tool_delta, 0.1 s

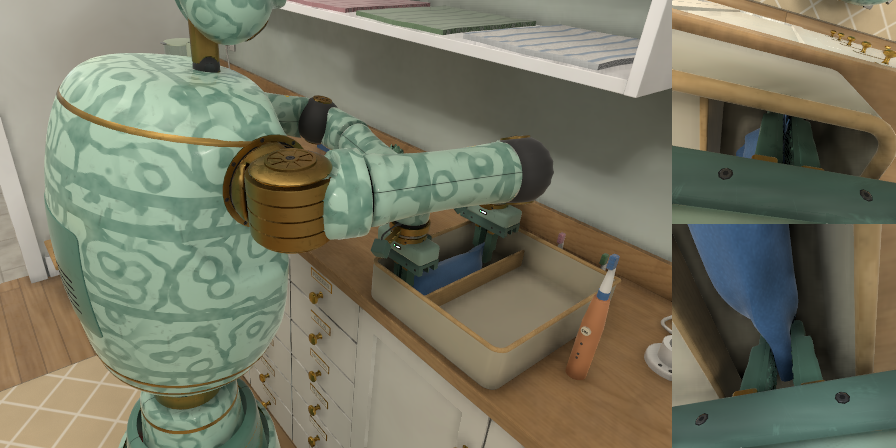R 323 579 913, 0 100 0, -60 0 80, 13. L 140 579 775, 0 100 -1, -60 0 80, 4. Base. Camera 600, 2 49 87, 100 -3 0

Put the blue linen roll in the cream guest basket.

R500500503500500500497 L500500503500500500515 B500500500
